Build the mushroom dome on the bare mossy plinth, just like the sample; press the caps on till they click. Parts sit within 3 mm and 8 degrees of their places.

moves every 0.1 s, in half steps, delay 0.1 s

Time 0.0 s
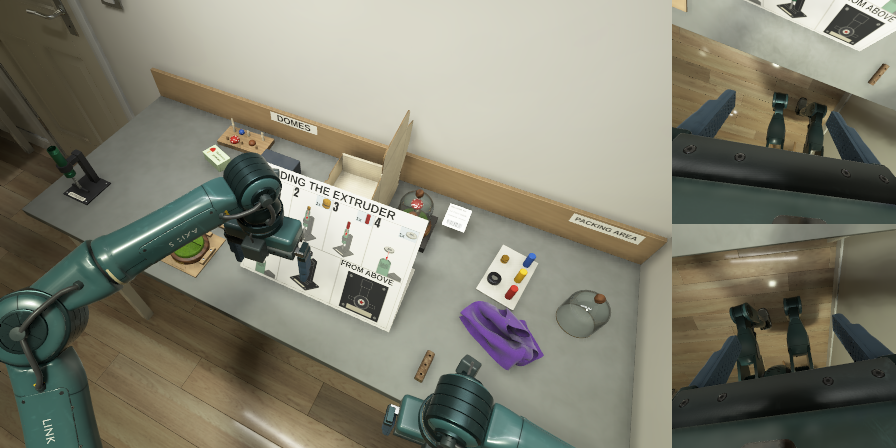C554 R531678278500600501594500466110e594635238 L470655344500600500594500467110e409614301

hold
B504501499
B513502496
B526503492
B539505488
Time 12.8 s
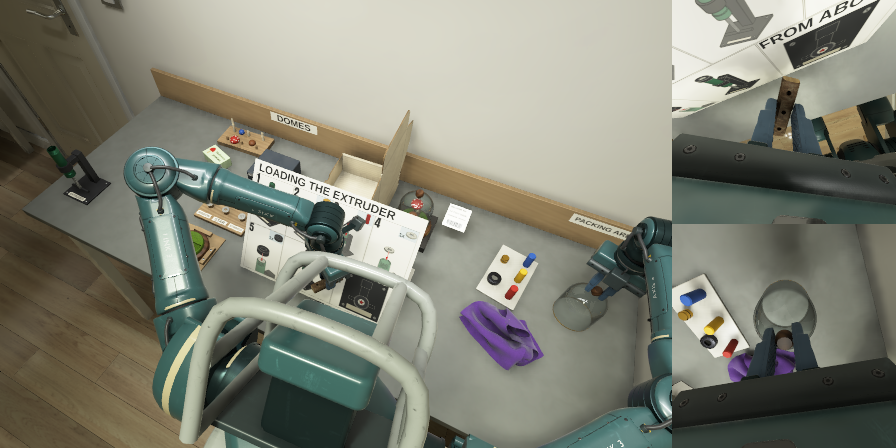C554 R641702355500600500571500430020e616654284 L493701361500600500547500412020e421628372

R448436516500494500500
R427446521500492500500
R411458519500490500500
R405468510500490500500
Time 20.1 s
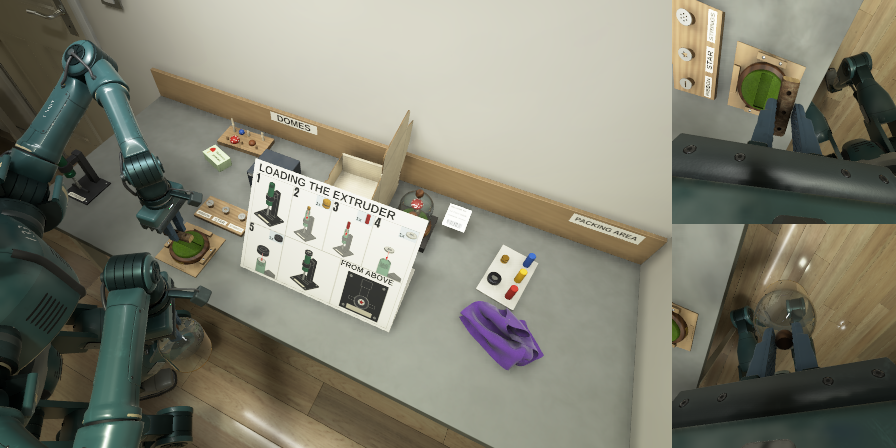C554 R419689329500600500524500403020e426643253 L403701395500600500465500406020e364628455

B488523482
B489521483
B490520485
B491518486
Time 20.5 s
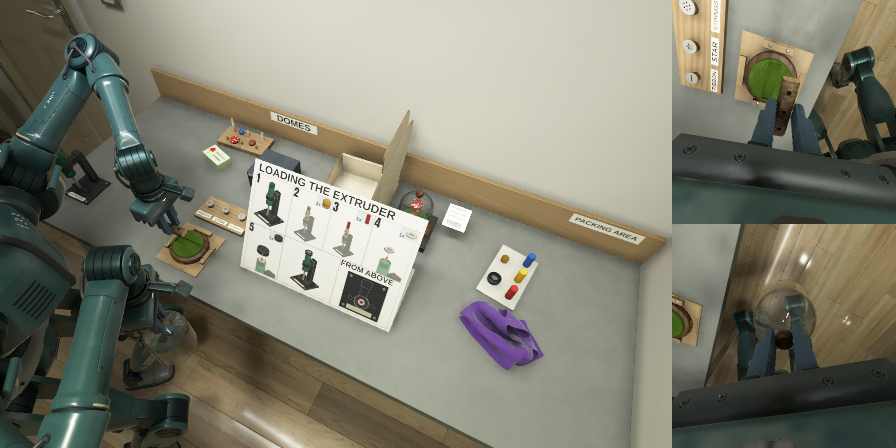C554 R412689332500600500519500402020e413643257 L399701399500600500460500408020e363628462

B492516487
B493514489
B494512491
B495510492
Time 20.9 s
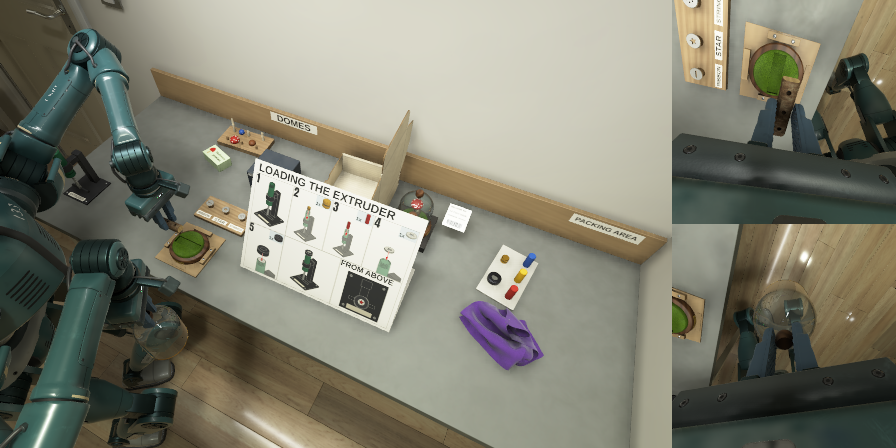C554 R406689335500600500515500401020e405643260 L395701402500600500456500410020e363628467

B496508493
B496506495
B497504497
B499503498
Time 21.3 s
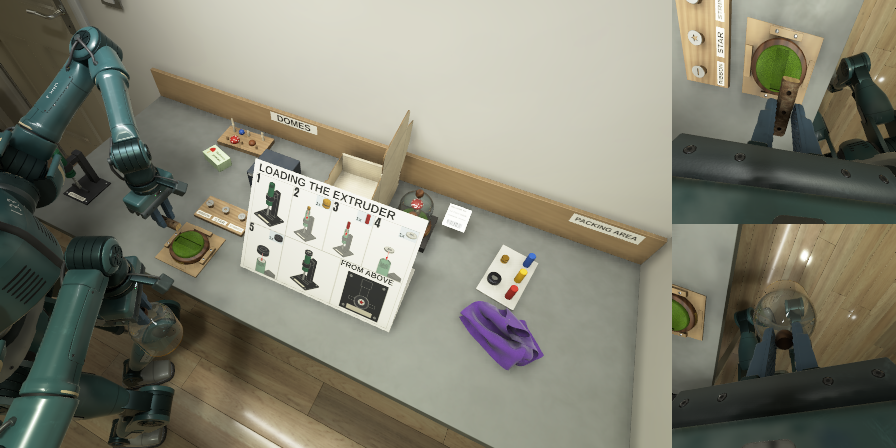C554 R404689336500600500513500401020e400643262 L394701404500600500455500411020e362628469

hold
hold
hold
hold
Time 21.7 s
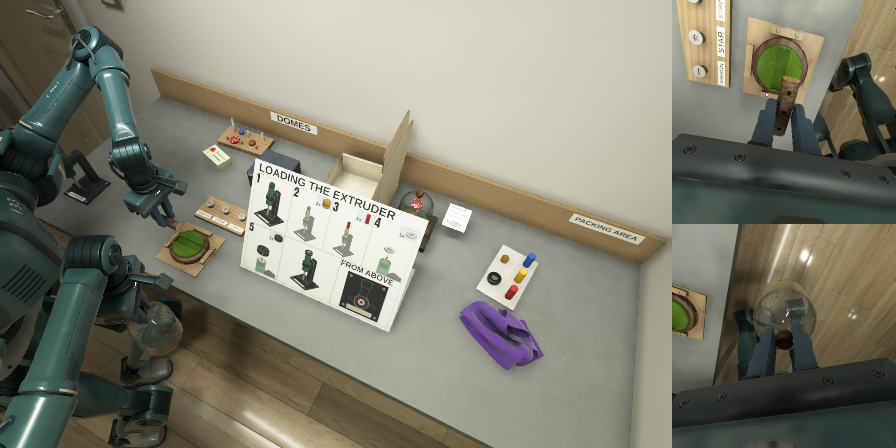C554 R403689337500600500513500401020e399643262 L394701404500600500454500411020e363628470

hold
L506518501
L512538503
L518556502
L522568503500498500500
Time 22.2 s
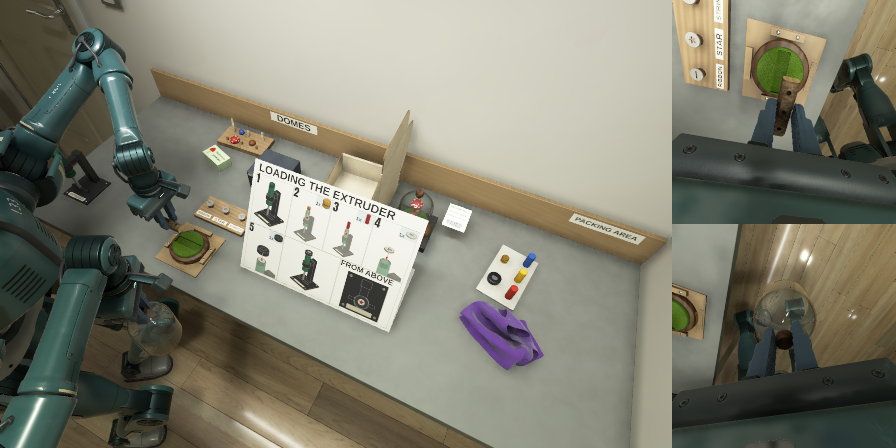C554 R403689337500600500513500401020e399643262 L395705405500600500454500411020e364630470

L518568502e527524490
L512560503e523520491
L506544501
L502530500
